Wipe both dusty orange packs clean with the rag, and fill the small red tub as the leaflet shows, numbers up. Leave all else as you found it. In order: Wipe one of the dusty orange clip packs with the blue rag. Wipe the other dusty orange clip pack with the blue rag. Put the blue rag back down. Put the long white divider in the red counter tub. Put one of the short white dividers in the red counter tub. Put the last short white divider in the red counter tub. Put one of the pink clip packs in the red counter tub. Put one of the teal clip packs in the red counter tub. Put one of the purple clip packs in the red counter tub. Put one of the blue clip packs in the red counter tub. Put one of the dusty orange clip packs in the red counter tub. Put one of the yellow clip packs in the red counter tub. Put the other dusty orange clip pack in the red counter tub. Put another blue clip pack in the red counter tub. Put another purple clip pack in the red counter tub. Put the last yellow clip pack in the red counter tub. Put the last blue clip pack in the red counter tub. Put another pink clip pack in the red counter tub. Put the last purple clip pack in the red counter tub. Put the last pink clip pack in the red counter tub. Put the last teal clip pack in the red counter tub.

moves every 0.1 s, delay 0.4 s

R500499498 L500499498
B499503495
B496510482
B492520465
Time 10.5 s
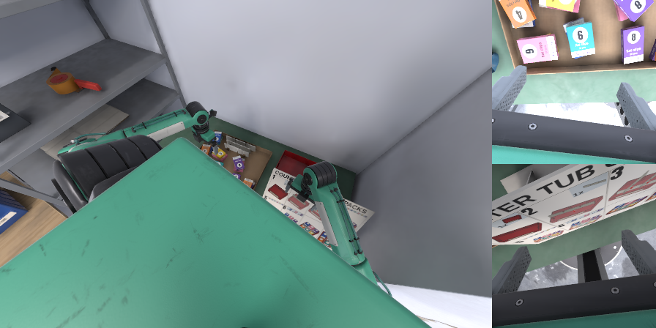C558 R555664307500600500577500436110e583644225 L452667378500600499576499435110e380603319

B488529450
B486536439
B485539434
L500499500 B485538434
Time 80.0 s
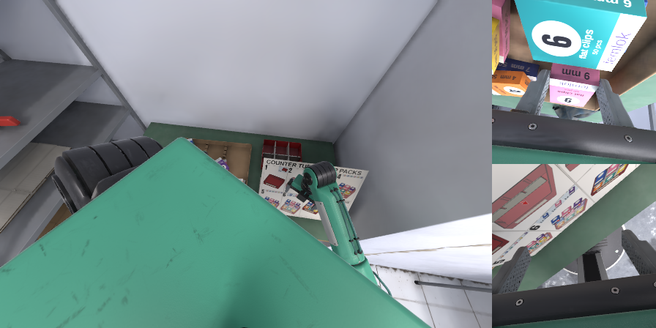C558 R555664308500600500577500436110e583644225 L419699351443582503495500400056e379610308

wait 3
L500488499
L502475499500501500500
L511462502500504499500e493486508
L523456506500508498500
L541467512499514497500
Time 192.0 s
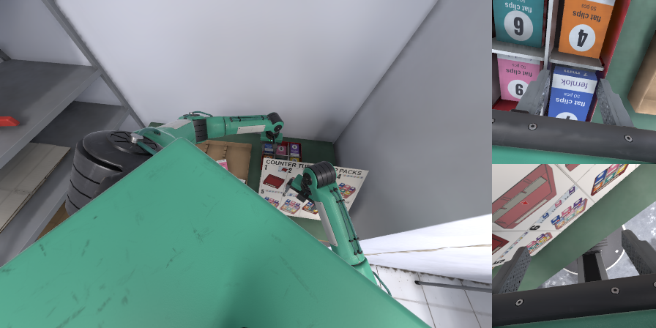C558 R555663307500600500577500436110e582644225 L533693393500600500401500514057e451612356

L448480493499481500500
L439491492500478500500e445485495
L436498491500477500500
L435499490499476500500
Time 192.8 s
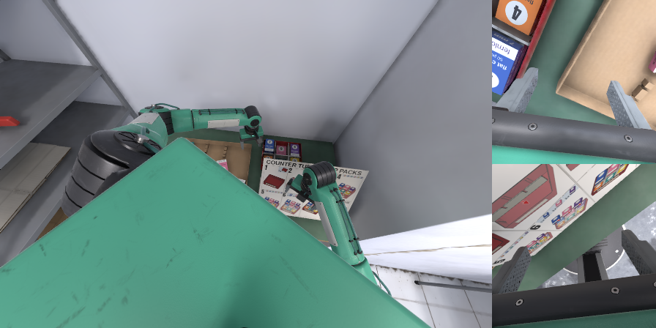C558 R555664307500600500577500436110e582644225 L504681389501600501403501477084e422603356

L436498491499476500500
L438499491499477500500
L438498491500477500500
L437498490500477500500
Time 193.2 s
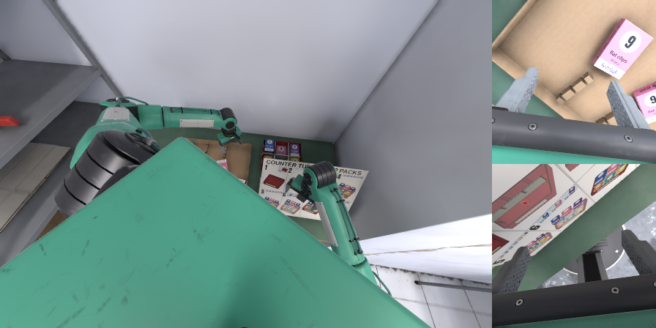C558 R555664307500600500577500436110e582644225 L476681386500600501417500445084e400592350

L438498490499477501500
L443498491499479500500
L455499493500484500500
L469499495500489500500
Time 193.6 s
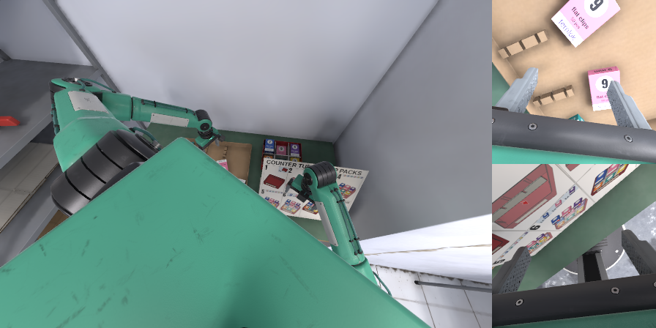C558 R555664307500600500577500436110e583644225 L450680383500600501441501420084e385573345

L484499497499494500500
hold
L499499498500500501500
hold
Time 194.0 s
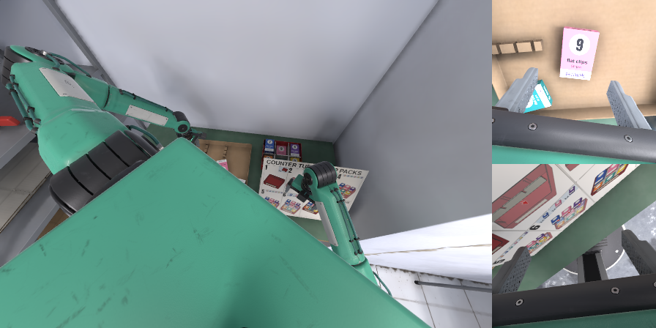C558 R555664307500600500577500436110e583644225 L428680380500600501465501406084e381554343

hold
L506505497500500500488
L513513495
L521524492
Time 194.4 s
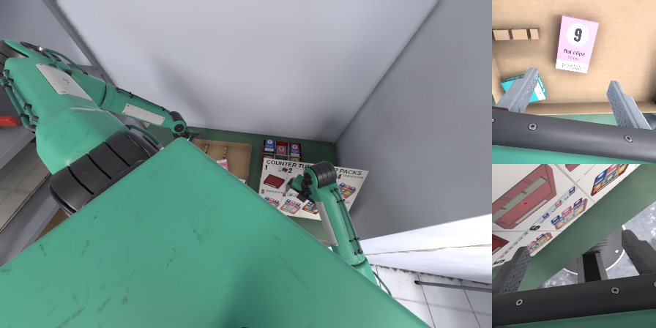C558 R555664307500600500577500436110e583644225 L425680380500600500468500405084e381552342

L526531490
L525536491
L519535493
L510530496
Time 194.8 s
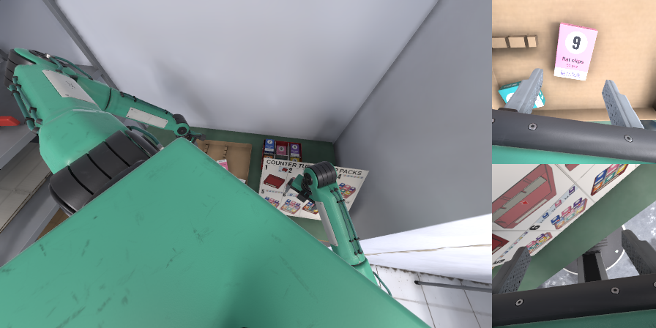C558 R555664307500600500577500436110e583644225 L428684379500600500468500405072e381556343

L503522498
L500513499
L500505499
hold
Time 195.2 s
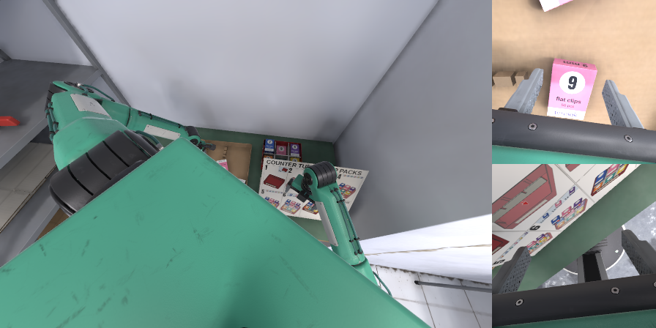C558 R555664307500600500577500436110e583644225 L438700376500600499468499405072e383574342

L500499499
L500499498501500500460
L500499498501500500460
L500498499500500500460
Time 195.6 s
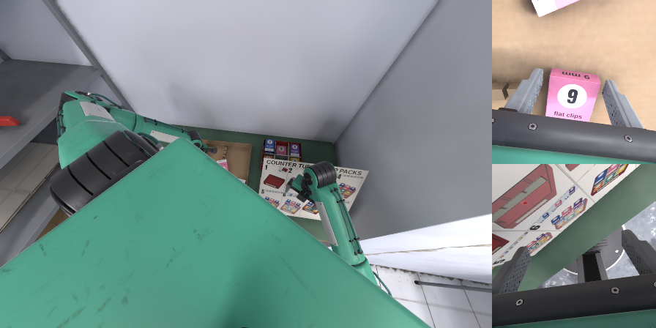C558 R555664307500600500577500436110e583644225 L438705376500600500468500405072e385580342

L500498499500500500490
L500499499500500500490
L500499499500500500490
hold
hold
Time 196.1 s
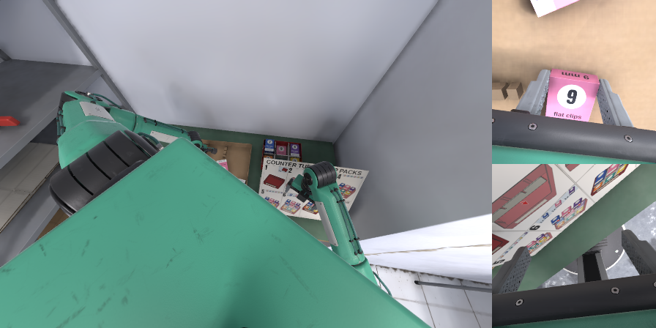C558 R555664307500600500577500436110e583644225 L438705376500600500468500405056e385580342

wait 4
L500498499
hold
hold
hold
L500488498
L500476498
L501461499500499500500
